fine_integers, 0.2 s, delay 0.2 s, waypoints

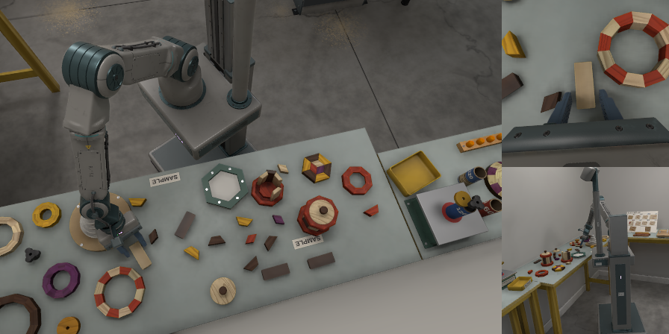R 490 350 28, 3 47 -88, 100 -6 0, 46. Base. Camera 364 645 1097, -28 -24 -93, -77 63 6
49047,34987,2763,-20082,-18974,-5055,4566,0,0,0

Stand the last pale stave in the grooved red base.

48926,35007,1934,-20043,-18935,-5188,4566,77,1,-1
